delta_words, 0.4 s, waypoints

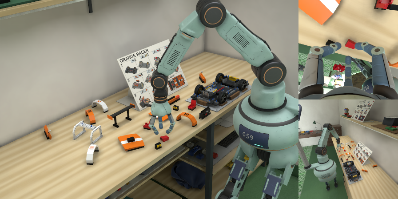R 16 867 1399, 1 100 0, 81 -1 59, 40, tips 0 -29 146, 24 14 146, -24 14 146. Base. Camera 928, -2 45 89, 100 5 0

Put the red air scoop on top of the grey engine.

R down 7 tipaway 0 open 2t500499500i501501500m499501500 B501500500
